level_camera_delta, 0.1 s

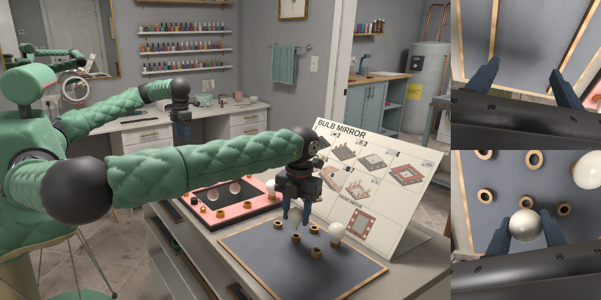R 180 468 739, 0 100 0, 82 0 -57, 43. L -188 419 1298, 0 100 0, 53 0 -85, 78. Base. Camera 552, -1 35 94, 100 2 0

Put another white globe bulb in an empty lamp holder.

R476498531501445500495 L500500500 B500500500
